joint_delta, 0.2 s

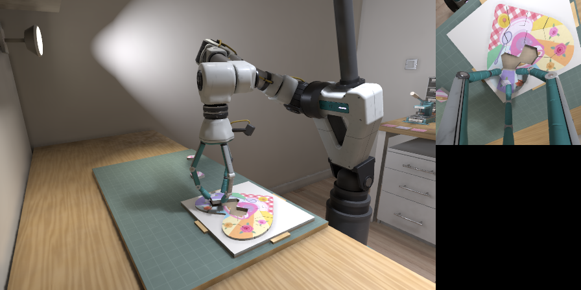R joints 133 15 -105 103 114 -76 47, 592 61 851, 1 2 -100, 82 57 1, 39, tips 0 -25 199, 22 13 199, -22 14 199. Torso joints 159. Base. Camera 850 628 1169, -40 -87 -28, -90 43 -3

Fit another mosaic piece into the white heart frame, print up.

R499501501500502498499485t500508498i490494497m510493497 B500500500
